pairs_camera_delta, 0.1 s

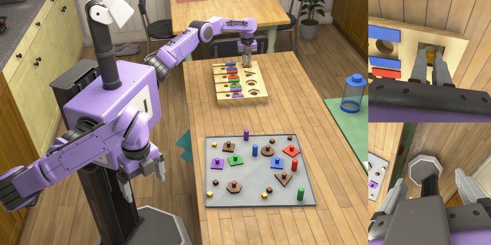R -104 167 999, 8 78 62, -77 44 -46, 94. L 330 -313 2000, 8 78 62, 100 -7 -4, 16. Base. Camera 1082, -8 -78 -62

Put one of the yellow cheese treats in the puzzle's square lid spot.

L: position x=+0 y=+7 z=+6 grip=-3 | base forward=+0 left=+0 turn_left=+0.0
